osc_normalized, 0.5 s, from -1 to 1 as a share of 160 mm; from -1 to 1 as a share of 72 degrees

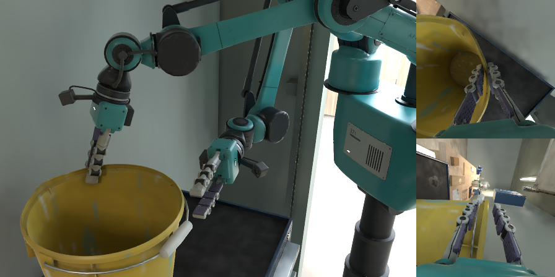R 677 207 1217, 65 76 -6, 10 -1 99, 36. L 850 34 1214, 34 3 -94, 4 -100 -2, 10. Camera 891 794 1652, -32 -83 -45, -93 36 0

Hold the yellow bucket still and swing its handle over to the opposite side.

[0.072, 0.020, -0.005, 0.000, 0.000, 0.000, 0.38, -0.002, -0.005, -0.004, -0.003, 0.002, 0.004, 1.00]
